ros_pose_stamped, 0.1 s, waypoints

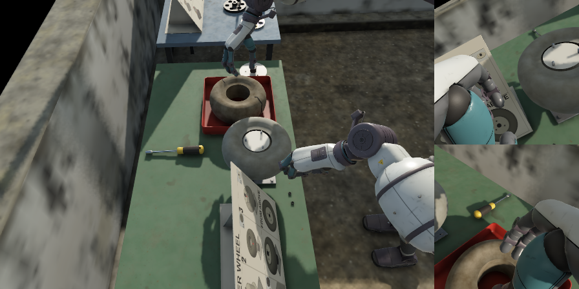R 807 -311 211, -19 27 -94, 91 41 -7, 50, tips 21 23 153, 33 93 155, 9 93 154. L 639 172 218, 0 -14 -99, -100 -2 0, 25, tips 24 -27 133, 25 -90 135, 9 -54 93. Base. Camera 836 691 1043, 6 -60 -80, -100 -3 -4
right_pose: {position: {x: 0.8067, y: -0.3114, z: 0.2112}, orientation: {x: -0.540, y: -0.824, z: -0.062, w: 0.157}}
right_gripper: {position: 0.0500}
right_thumb: {thumb_x: 0.0213, thumb_y: 0.0226, thumb_z: 0.1534}
right_index: {index_x: 0.0332, index_y: 0.0929, index_z: 0.1546}
right_middle: {middle_x: 0.0087, middle_y: 0.0932, middle_z: 0.1543}
left_pose: {position: {x: 0.6391, y: 0.1721, z: 0.2177}, orientation: {x: 0.713, y: -0.697, z: 0.048, w: 0.050}}
left_gripper: {position: 0.0247}
left_thumb: {thumb_x: 0.0240, thumb_y: -0.0269, thumb_z: 0.1335}
left_index: {index_x: 0.0247, index_y: -0.0901, index_z: 0.1354}
left_middle: {middle_x: 0.0087, middle_y: -0.0540, middle_z: 0.0933}
base: {forward: 0.0000, left: 0.0000, turn_left: 0.000}

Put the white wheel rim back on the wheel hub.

right_pose: {position: {x: 0.7896, y: -0.3736, z: 0.2124}, orientation: {x: -0.588, y: -0.799, z: -0.044, w: 0.115}}
right_gripper: {position: 0.0461}
right_thumb: {thumb_x: 0.0218, thumb_y: 0.0276, thumb_z: 0.1526}
right_index: {index_x: 0.0337, index_y: 0.0902, index_z: 0.1543}
right_middle: {middle_x: 0.0087, middle_y: 0.0901, middle_z: 0.1540}
left_pose: {position: {x: 0.6392, y: 0.1722, z: 0.2183}, orientation: {x: 0.714, y: -0.697, z: 0.048, w: 0.050}}
left_gripper: {position: 0.0116}
left_thumb: {thumb_x: 0.0242, thumb_y: -0.0336, thumb_z: 0.1332}
left_index: {index_x: 0.0257, index_y: -0.0795, index_z: 0.1351}
left_middle: {middle_x: 0.0088, middle_y: -0.0540, middle_z: 0.0936}
base: {forward: -0.0001, left: -0.0004, turn_left: 0.000}
